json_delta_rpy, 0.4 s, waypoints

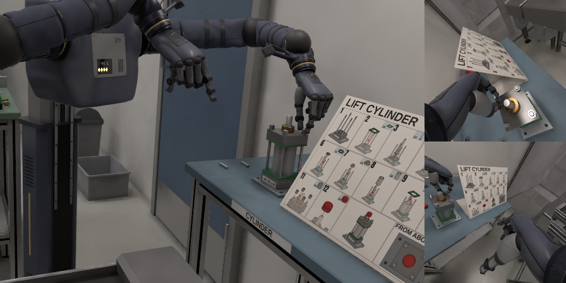R 467 -109 254, 1 26 -97, 100 -5 0, 72, tips 15 -12 123, 15 106 124, 6 44 74, -10 40 66, -21 39 60. L 631 162 170, -3 -5 -100, -88 47 0, 3, tips 17 -35 124, 16 -61 126, 7 -46 63, -10 -43 56, -22 -42 51. Base. Camera 1055 -957 427, -51 82 -26, 84 54 9

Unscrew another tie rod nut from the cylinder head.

{"right": {"position": {"x": 0.3, "y": 0.2, "z": 0.3}, "thumb": {"thumb_x": -0.2, "thumb_y": 0.3, "thumb_z": 0.1}, "index": {"index_x": -0.1, "index_y": 0.1, "index_z": 0.2}, "middle": {"middle_x": -0.1, "middle_y": -0.2, "middle_z": 0.6}, "ring": {"ring_x": -0.1, "ring_y": 0.3, "ring_z": -0.2}, "little": {"little_x": -0.3, "little_y": 0.2, "little_z": 0.6}}, "left": {"position": {"x": 0.2, "y": 0.7, "z": 2.9}, "rotation": {"roll": 5.5, "pitch": -3.1, "yaw": -42.6}, "grip": 0.07, "thumb": {"thumb_x": -0.9, "thumb_y": 2.8, "thumb_z": -0.6}, "index": {"index_x": 0.0, "index_y": -1.8, "index_z": -0.9}, "middle": {"middle_x": 0.0, "middle_y": 0.8, "middle_z": 0.8}, "ring": {"ring_x": -0.3, "ring_y": 0.6, "ring_z": 0.3}, "little": {"little_x": 0.4, "little_y": 0.0, "little_z": -0.1}}}
